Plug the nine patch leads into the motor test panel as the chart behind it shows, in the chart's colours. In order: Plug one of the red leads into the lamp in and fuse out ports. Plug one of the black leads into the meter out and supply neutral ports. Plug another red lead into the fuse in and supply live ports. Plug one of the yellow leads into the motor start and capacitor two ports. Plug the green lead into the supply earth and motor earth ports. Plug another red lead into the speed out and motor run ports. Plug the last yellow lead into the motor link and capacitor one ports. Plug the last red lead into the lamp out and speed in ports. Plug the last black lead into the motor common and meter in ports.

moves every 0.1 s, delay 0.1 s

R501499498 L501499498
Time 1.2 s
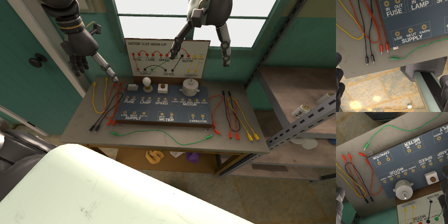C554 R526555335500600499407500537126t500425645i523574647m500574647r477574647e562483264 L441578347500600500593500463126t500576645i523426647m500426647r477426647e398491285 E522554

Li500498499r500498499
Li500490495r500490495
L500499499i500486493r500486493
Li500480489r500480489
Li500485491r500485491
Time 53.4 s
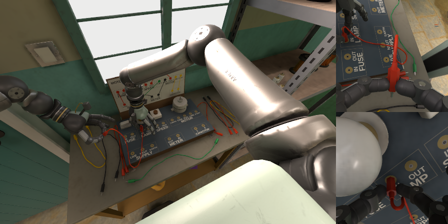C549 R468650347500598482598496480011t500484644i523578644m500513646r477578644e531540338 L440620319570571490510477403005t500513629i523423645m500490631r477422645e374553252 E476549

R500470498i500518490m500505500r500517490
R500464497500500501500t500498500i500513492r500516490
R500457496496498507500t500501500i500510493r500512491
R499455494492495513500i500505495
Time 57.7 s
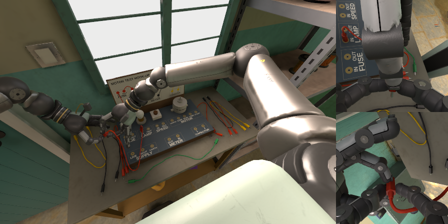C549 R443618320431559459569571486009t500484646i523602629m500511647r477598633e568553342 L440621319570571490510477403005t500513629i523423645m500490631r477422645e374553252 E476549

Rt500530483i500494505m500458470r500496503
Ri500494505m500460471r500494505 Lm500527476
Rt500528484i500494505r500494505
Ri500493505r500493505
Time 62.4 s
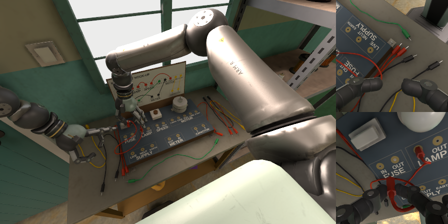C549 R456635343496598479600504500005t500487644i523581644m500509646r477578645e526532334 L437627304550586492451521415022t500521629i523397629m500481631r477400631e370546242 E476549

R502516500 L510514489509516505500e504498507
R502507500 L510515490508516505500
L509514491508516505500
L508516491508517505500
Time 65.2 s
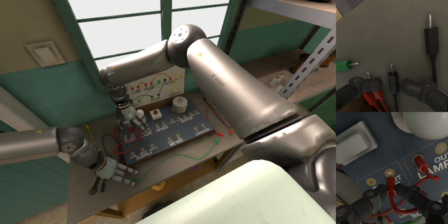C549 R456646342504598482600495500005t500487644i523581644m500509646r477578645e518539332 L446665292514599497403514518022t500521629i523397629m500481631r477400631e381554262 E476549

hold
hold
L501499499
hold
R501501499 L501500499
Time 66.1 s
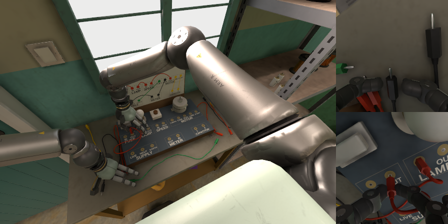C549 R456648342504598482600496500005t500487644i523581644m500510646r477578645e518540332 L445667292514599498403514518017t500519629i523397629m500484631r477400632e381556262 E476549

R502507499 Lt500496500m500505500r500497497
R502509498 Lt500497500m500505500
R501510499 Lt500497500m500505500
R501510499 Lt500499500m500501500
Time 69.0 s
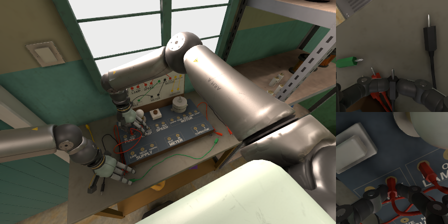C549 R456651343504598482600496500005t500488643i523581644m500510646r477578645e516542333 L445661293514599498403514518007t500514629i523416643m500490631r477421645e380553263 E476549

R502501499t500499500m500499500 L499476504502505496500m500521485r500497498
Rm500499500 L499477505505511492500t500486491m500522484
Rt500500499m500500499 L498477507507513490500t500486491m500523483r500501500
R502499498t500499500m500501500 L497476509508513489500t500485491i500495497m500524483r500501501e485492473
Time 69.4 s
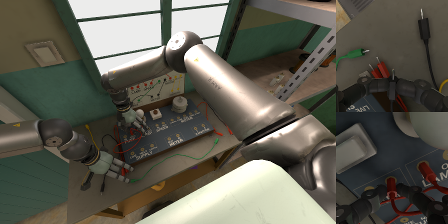C549 R456651342504598482600496500008t500486644i523581644m500512647r477578645e516542332 L445652294520598500405519526006t500514628i523414642m500490631r477418643e377548256 E476549

R502492498t500495500i500501499m500504500r500502499 L496476512509513489500m500525482r500502501e487492474
R502481499t500492501i500511493m500508500r500513493 L495475516509514490500
R501471498t500492501i500514492m500506500r500516490 L495476518509513491500t500484490i500499499m500526479r500502501
R500465498500500501500t500496501i500515490r500516490 L495477519510513490500
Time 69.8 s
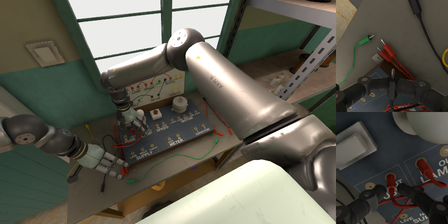C549 R456647342504598482600495500016t500482644i523583643m500516647r477581644e518540332 L443642300535593506416528547005t500513629i523410640m500490631r477420644e371544245 E476549

R500463497497497506500t500500501i500512491r500513491 L493479520511512491500
R499461496494494511500i500508493 L493480522512512491500i500503502m500526478r500502501
R499461496493492514500i500506495r500506495 L494481523512512491500
R497461495494492514500 L494483523512511491500
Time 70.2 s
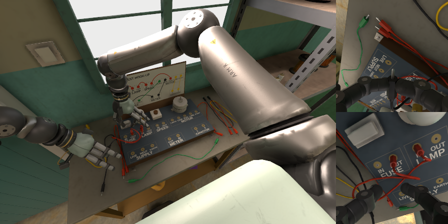C549 R455630341495597477600507506023t500479645i523600631m500519647r477600632e530529335 L440631310551585513434530569005t500513629i523412641m500490631r477421645e368544238 E476549

R494462493494493514500 L494485520512511492500
R491463490494493515500 L494487519513511492500
R491469489495493515500 L495489517514510492500
R491472489495493515500 L495490516514509492500e499504499
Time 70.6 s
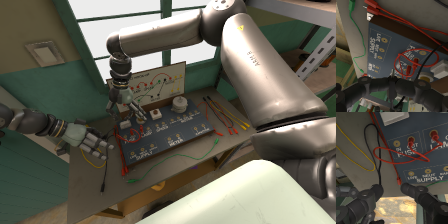C549 R452615338480593469596526514022t500479645i523603629m500519647r477602630e538526336 L438626318562576517448524582005t500513629i523414642m500490631r477422645e368546237 E476549

R490479488496493515500 L495491515514509493500
R490486488496493516500 L496492513515509493500
R491495489497494516500 L498494510515508493500
R492501491497495515500 L498496508515507493500
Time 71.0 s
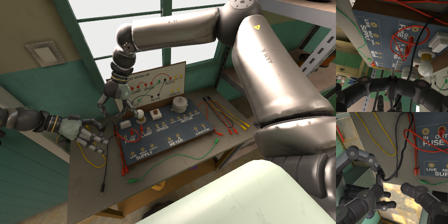C549 R447606333463584461585547522022t500479645i523603629m500519647r477602629e548528339 L435622325573564522462511592005t500513629i523414642m500490631r477422645e367548236 E476549

R496503494498497510500 L499497505509504496500
L500499501503501498500
hold
L501499498500500500500
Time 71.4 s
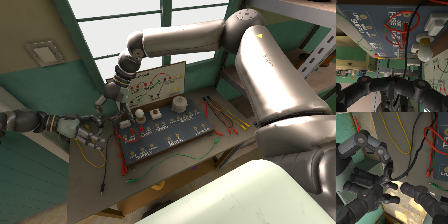C549 R444606331453577456576560524022t500479645i523603629m500519647r477602629e553533340 L435621328579556525469500595005t500513629i523414642m500490631r477422645e367551235 E476549

R501500499 L501499499
hold
hold
R502501499
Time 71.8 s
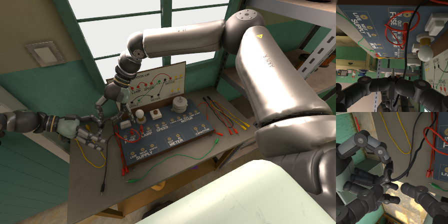C549 R444606331453577456576560524022t500479645i523603629m500519647r477602629e553533340 L434621328579556525469500595005t500513629i523414642m500490631r477422645e367551235 E476549

hold
Li500499499m500527477
hold
hold
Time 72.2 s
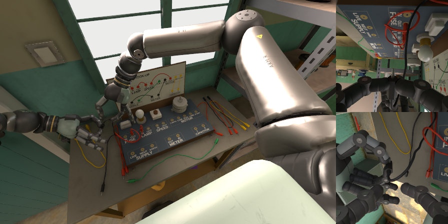C549 R444607331453577456576560524022t500479645i523603629m500519647r477602629e553534341 L435621328579556525469500595005t500513629i523414642m500490631r477422645e367551235 E476549

R495505496505496501500 Lt500485491i500502501
R490512493510493502500
R488516494508495502500 Li500504502
R488515497
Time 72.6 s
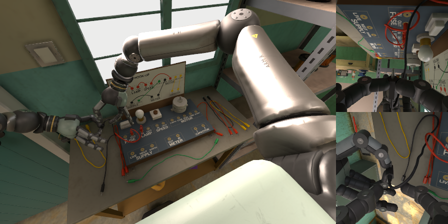C549 R441610329455580460573559534022t500479645i523603629m500519647r477602629e550533340 L435621328579556525469500595005t500513629i523415642m500490631r477422645e367551235 E476549

R491513499
R494509499 Li500503501
R498504499
R501501498 Li500503501m500527476
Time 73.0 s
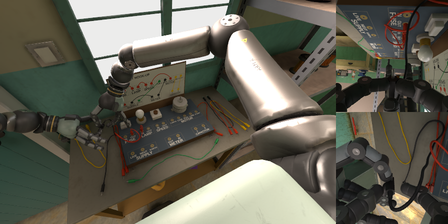C549 R437616329454580461573559535022t500479645i523603629m500519647r477602629e545536340 L435621328579556525469500595005t500513629i523419644m500490631r477422645e367551235 E476549

Li500503501
Rt500502500m500498500
Rt500505500m500495500
Rt500505500m500495500
Rt500505500m500494500
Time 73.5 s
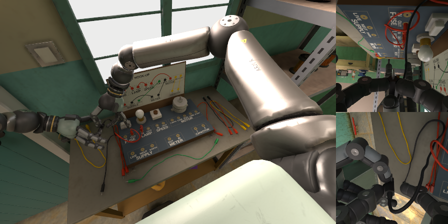C549 R437616329454580461573559535019t500481645i523603629m500518647r477602629e545536340 L435621328579556525469500595005t500513629i523422645m500490631r477422645e367551235 E476549

Rt500501500m500494500
Rt500499500m500494500
Rm500494500
Rm500494500
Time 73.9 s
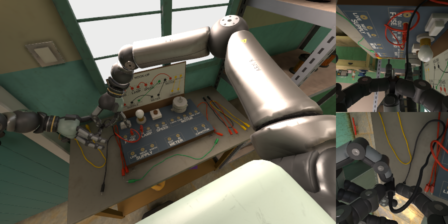C549 R437616329454580461573559535011t500483645i523603629m500511647r477602629e545536340 L435621328579556525469500595005t500513629i523422645m500490631r477422645e367551235 E476549

Rt500508498i500499501m500490496r500499501
Rt500520492i500496503m500475486r500495504
Rt500529485i500494505m500463473r500494505
Rt500531483i500494505m500460470r500494505
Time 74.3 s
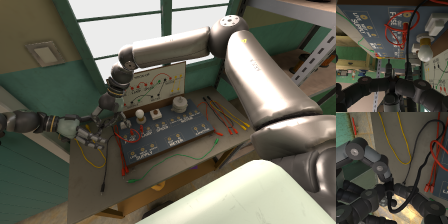C549 R437616329454580461573559535006t500484645i523600631m500508647r477600632e545536340 L435621328579556525469500595005t500513629i523422645m500490631r477422645e367551235 E476549

Ri500494505r500494505
Rt500529484i500494505r500494505
Ri500493505r500493505
Ri500493505r500494504
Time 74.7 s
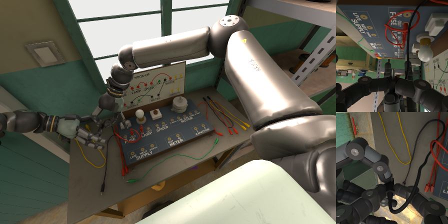C549 R437616329454580461573559535005t500485645i523594637m500508647r477593637e545536340 L435621328579556525469500595005t500513629i523422645m500490631r477422645e367551235 E476549

hold
Ri500497502r500497502
Ri500499500r500496502
R501498499
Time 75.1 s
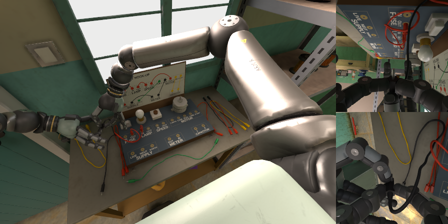C549 R437616329454580461573559535005t500485645i523588641m500508647r477588641e545536340 L435621328579556525469500595005t500513629i523422645m500490631r477422645e367551235 E476549

R502497500i500499501
Ri500495502r500497502
Ri500496502r500496502
Ri500501499
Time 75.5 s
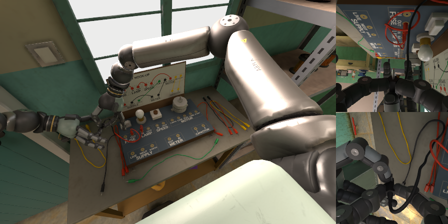C549 R437616329454580461573559535005t500485645i523585642m500508647r477584643e545536340 L435620328579556525469500595005t500513629i523422645m500490631r477422645e367551235 E476549

Rr500499500
Rr500499500 Lt500486492m500525479
Rr500498501 Lt500494497m500513492
Lt500501500m500501500
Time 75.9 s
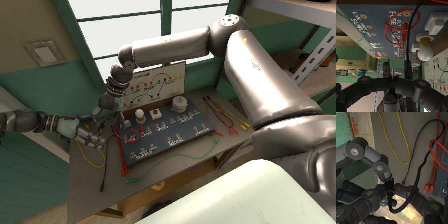C549 R437616329454580461573559535005t500485645i523583643m500508647r477580644e545536340 L435620328579556525469500595005t500513629i523422645m500490631r477422645e367551235 E476549

Lm500499500
R501498499 Lt500501500
Lt500501500m500499500
Lt500502500m500498500
